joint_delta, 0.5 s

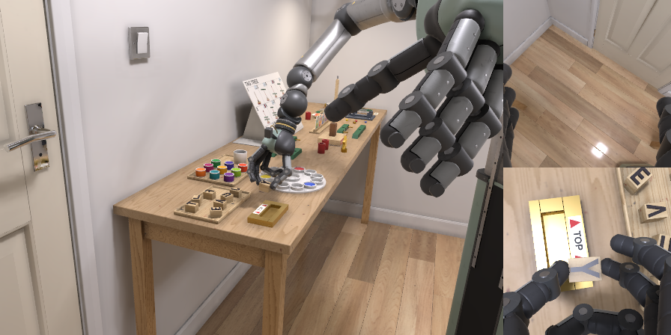R joints -9 84 -35 118 -23 -12 140, 399 -339 83, 39 34 -86, 76 -64 10, 26, tips 0 -24 145, 23 29 146, 0 19 147, -23 -22 97. L joints 138 -5 115 129 70 -13 -124, 513 442 428, 72 -3 -70, -4 -100 -1, 126, tips 0 76 145, 23 -74 147, 0 -74 147, -23 -74 147. Torso joints 817. Base. Camera 677 751 504, -20 -93 -32, -98 20 3

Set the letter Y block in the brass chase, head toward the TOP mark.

R492471483507501482432485t500505499i500500500m500491497r500500500
